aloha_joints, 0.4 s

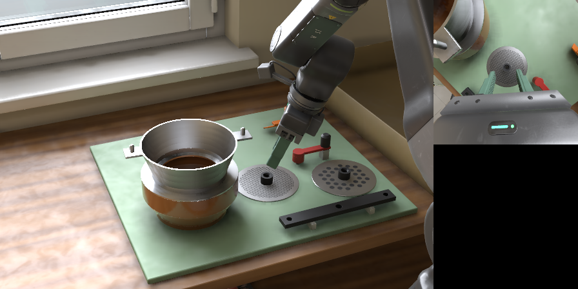R joints 24 47 90 30 34 106, 530 -212 865, 32 17 -93, 45 -89 -1, 46. Torso joints 477. Camera -139 662 1571, 58 -62 -53, -73 -68 -1
[0.418, 0.815, 1.562, 0.518, 0.597, 1.850, 0.42, 0.477]

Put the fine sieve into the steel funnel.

[0.417, 0.827, 1.562, 0.528, 0.579, 1.831, 0.42, 0.476]
